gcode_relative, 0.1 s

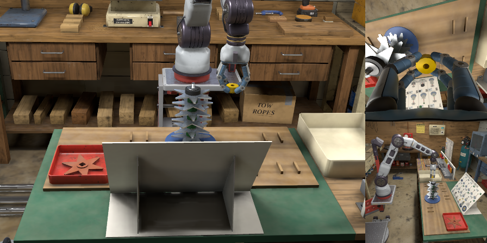R 820 82 236, 1 1 -100, 17 99 1, 16, tips 20 -15 145, 18 16 145, -18 14 145, -18 -15 145. Base. Camera 2215 -193 844, -88 7 -47, 6 100 3

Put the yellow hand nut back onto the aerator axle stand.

G91 G1 X-1.1 Y-13.4 Z10.0 A-0.1 B0.1 C8.4 S1.0
